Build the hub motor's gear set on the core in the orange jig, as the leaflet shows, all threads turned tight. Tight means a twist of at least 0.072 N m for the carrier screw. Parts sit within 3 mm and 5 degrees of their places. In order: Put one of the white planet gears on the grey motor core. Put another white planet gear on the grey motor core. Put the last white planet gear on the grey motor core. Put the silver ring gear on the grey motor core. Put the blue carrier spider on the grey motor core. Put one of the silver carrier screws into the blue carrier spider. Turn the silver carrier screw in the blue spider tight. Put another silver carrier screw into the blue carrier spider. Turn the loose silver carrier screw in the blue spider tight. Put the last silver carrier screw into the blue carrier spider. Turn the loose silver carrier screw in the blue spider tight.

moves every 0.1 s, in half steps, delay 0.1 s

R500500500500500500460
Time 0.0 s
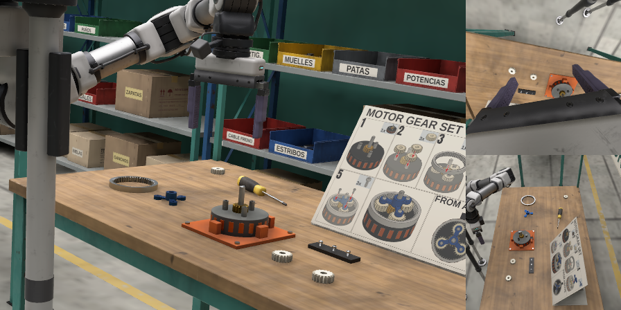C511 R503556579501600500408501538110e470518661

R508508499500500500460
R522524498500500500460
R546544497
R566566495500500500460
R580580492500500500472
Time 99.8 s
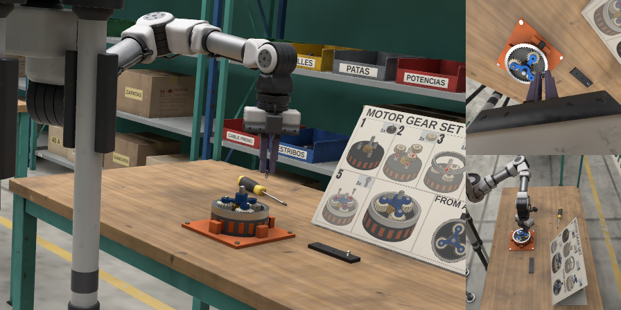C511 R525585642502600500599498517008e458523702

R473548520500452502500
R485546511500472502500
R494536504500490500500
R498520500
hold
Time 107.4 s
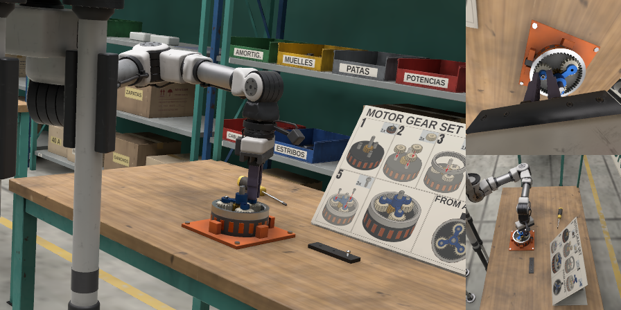C511 R520600645501600499486500401014e455540708

R500498500500382500500e498480496
R500500500500380502500
R500500500500380502500
R500500500500380500500
R500500500500380500500
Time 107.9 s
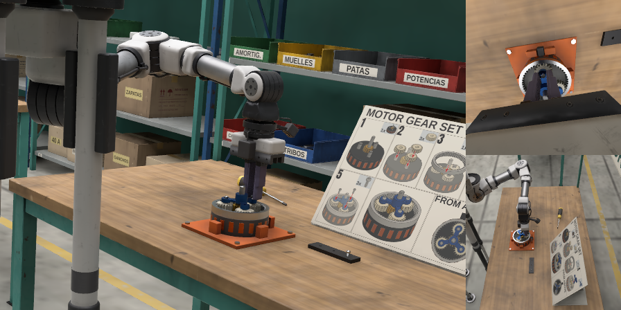C511 R520600645501600499582499442014e454533707

R500500500500382502500e498474494
R500500500500384502500
R500500500500392500486
R500498500500430500500
R500500500500480500500
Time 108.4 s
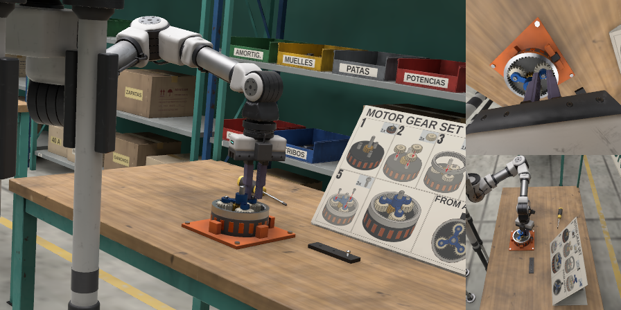C511 R520600645501600499592499540014e454525705

R500500500500542500500
R500500500500592500500
R500500500500616500500e503538512
R500500500500620500500
R500500500500618500500
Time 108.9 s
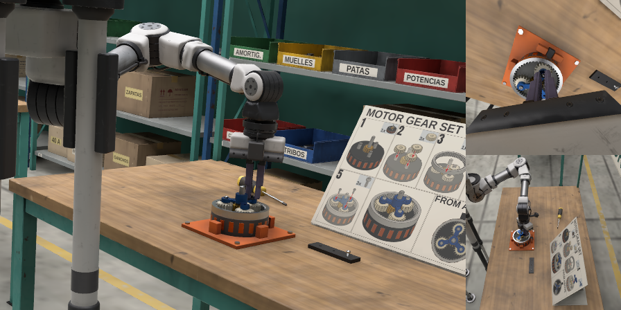C511 R520600645501600500598499479008e454529706

R500500500500618498500
R500500500500620498500
R500500500500620498500
R500500500498620500500
R502500498498620500500
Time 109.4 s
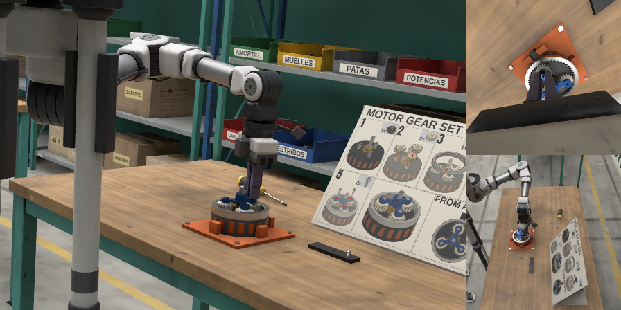C511 R520600646501600500526500403008e455536708

R502500498500618498500e504530504
R502500498500618498500
R500500498498620498500
R500500498498620498500
R500500498498620500500
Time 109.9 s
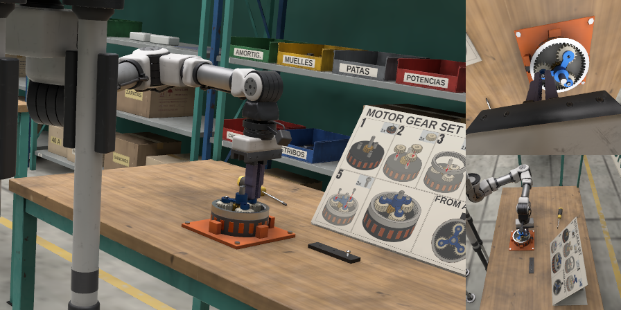C511 R520600646501600500426500433008e455542709

R500500498500620500500
R500500498500620500500
R500500498498618498500
R500500498498618500500
R500500498500620500500
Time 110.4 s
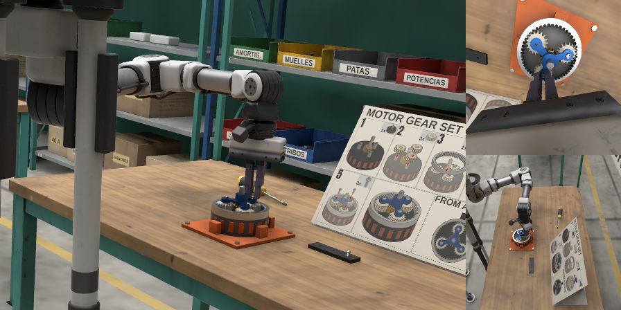C511 R520600646501600499407501536008e456547709

R500500498500620498500e506522498
R500500498500620498500
R500500498498620500500
R500500498500618500500
R500500498500616500500
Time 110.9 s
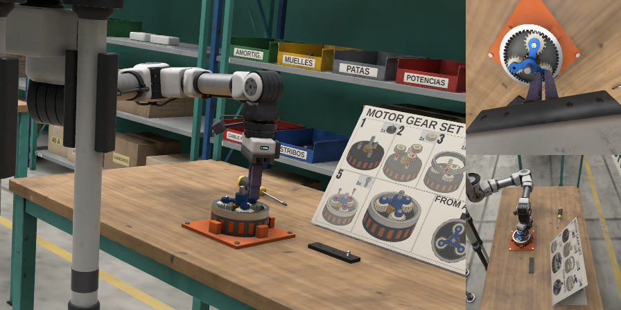C511 R520600646500600499490501600008e456551709

R500500498500608498510
R500500498500570500506
R500500498500530500500
hold
hold
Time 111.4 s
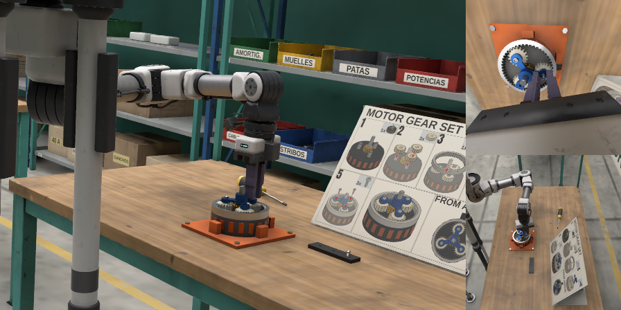C511 R520600645501600500552500585014e457552709

hold
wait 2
R500500500498450500500
R500500500498402500500e498500500
R500500502500382502500
R500500500500382502500
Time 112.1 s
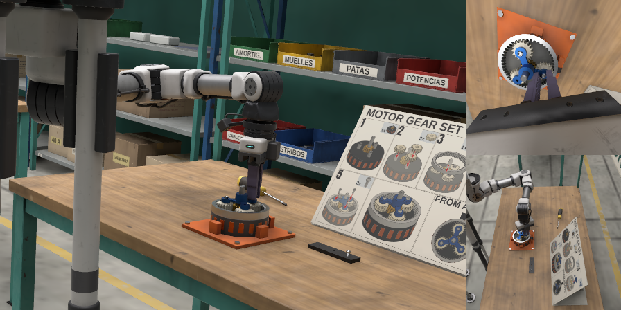C511 R520600645501600499519501598014e456552709

R500500500500380502500
R498500500500380502500
R500500500500380500500e498492500
R500500500500382500500
R500500500500382502500
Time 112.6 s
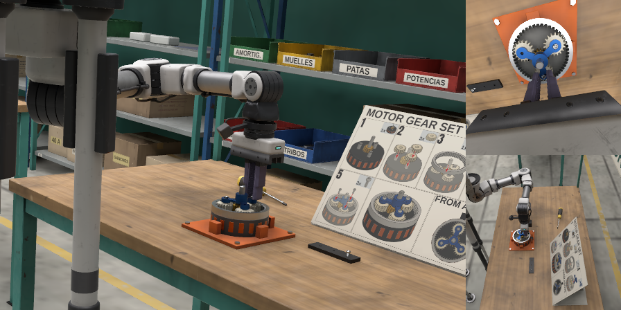C511 R520600645501600499421501562014e456549709

R498500502500380502500
R500500500500380500500
R500500500500382500500
R500500500500382502500
R500500500500380502500e500486498
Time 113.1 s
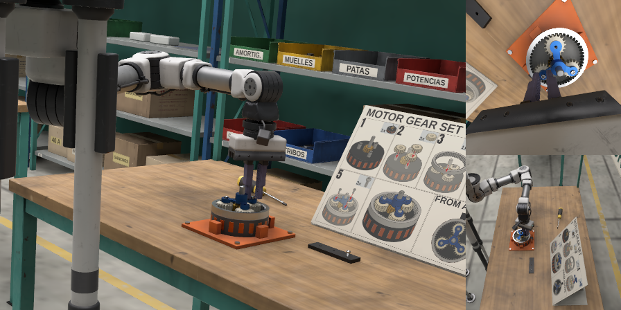C511 R520600645501600499409501458014e455544709

R500500500500380500500
R500500500500380500500
R500500500500380500500
R500500500500382502500
R500500500500382502500e498482498
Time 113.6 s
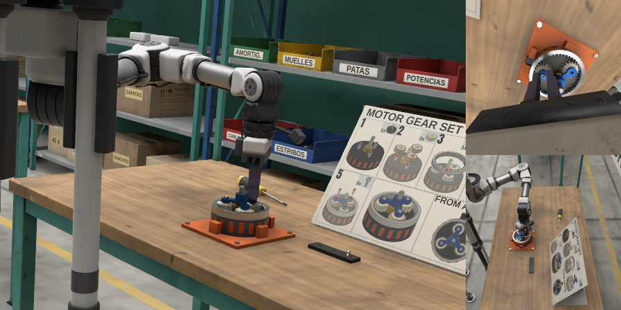C511 R520600645501600499497499400014e455539708

R500500500500380500500
R500500500500380500500
R500500500500382502500
R500500500500382502500
R500498500500380500500
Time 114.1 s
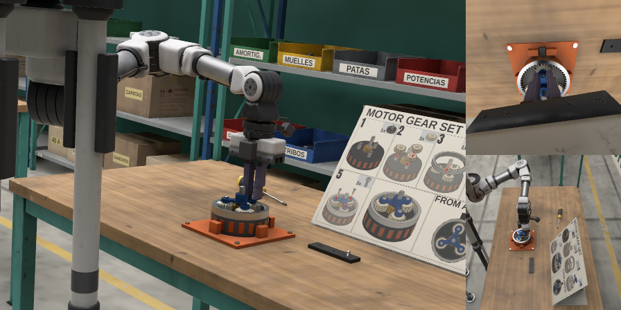C511 R520600645501600499587499451014e454532707

R500498500500382500500e497474492
R500500500500392502486
R500500500500430502500
R500500500500480500500
R500500500500542500500
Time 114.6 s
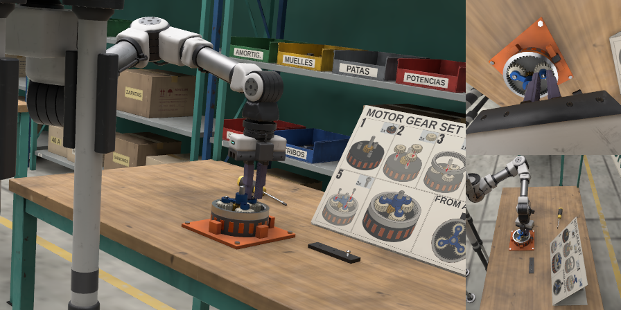C511 R520600645501600499590500543014e454525705

R500500500500592500500
R500500500500616498500
R500500500500620498500
R500500500500620498500e501534510
R500500500500620500500
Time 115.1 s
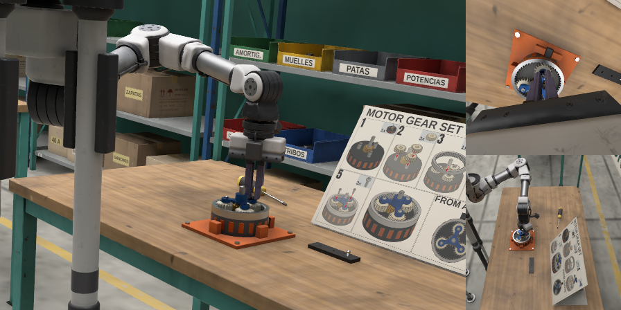C511 R520600645501600500595499469008e454531707

R500500500500618500500
R500500500500618498500
R500500500498620498500
R500500498498620500500
R500500498500618500500e504528504
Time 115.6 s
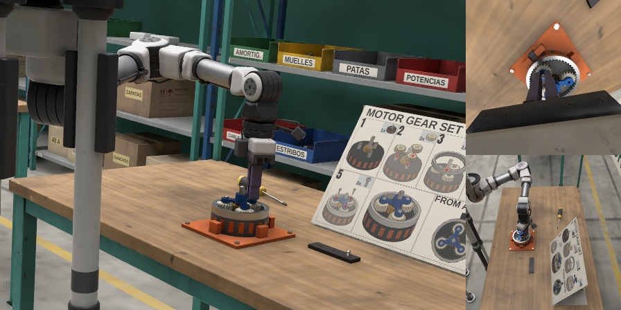C511 R520600646501600500515499401008e455538708

R500500498500620498500
R500500498498620498500
R500500498498620500500
R500500498500618500500
R500500498500618498500
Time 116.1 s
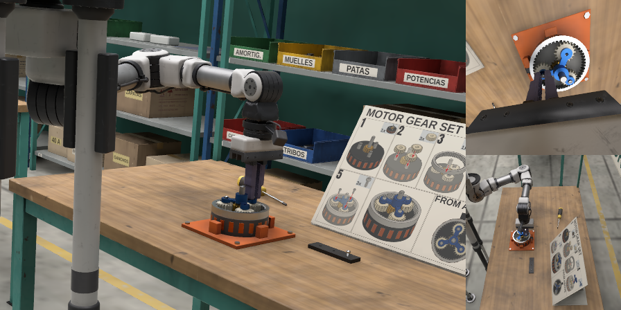C511 R520600646501600500419500442008e455544709

R500500498498620498500
R500500498498620500500
R500500498500620500500
R500500498500620498500e506522498
R500500498500620498500
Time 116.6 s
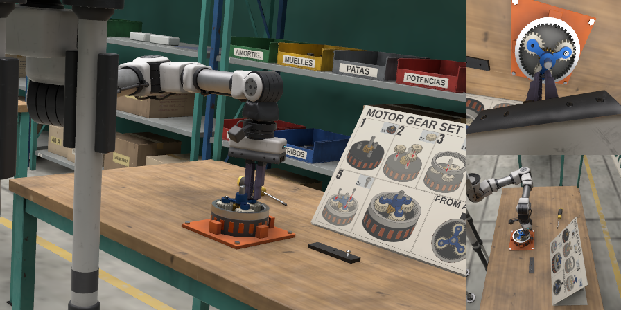C511 R520600646501600500411501546008e456548709

R500500498500620500500
R500500498500618500500
R500500498498618500500
R500500498498618500500
R500500498500608498510
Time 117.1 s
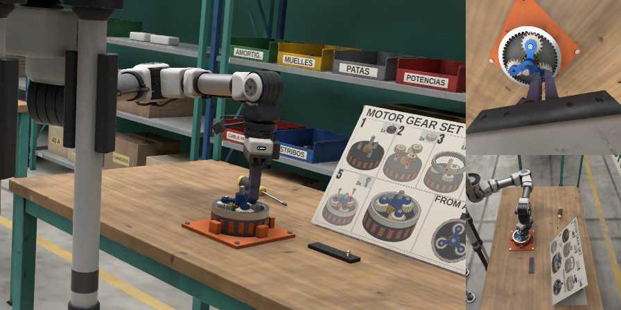C511 R520600646500600500501500600008e456552709

R500500498500570498506
R500500498500528500500
R500500500500506500500
hold
hold
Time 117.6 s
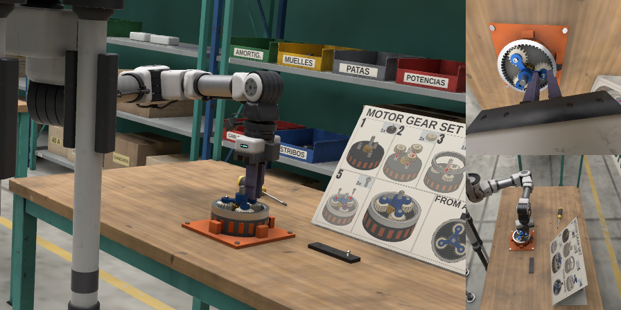C511 R520600645501600500552500585014e457553709

hold
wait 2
R500500500500452500500e500502500
R500500500500402502500
R500500500498382502500
R500500500500382500500
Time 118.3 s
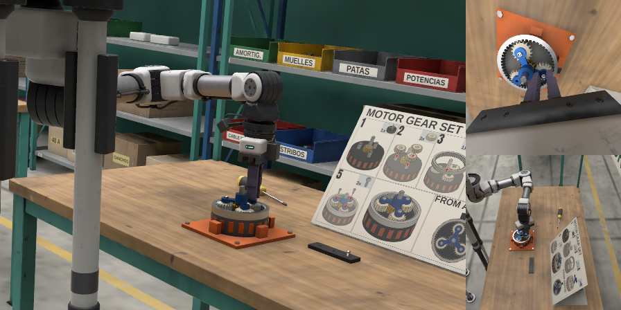C511 R520600645501600500519500598014e457552709

R500500500500382500500e498490500
R500500500500380502500
R500500500500380502500
R500500500500380502500
R498500500500380500500e494490502
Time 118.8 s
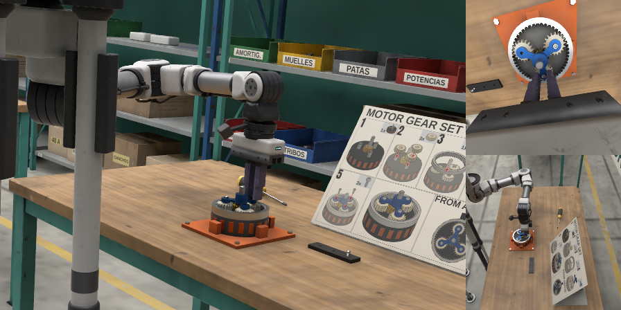C511 R520600645500600500421501562014e456549709

R500500500500382500500
R500500500500382500500
R500500500500380502500
R500500500500380502500
R500500500500382500500e496486500
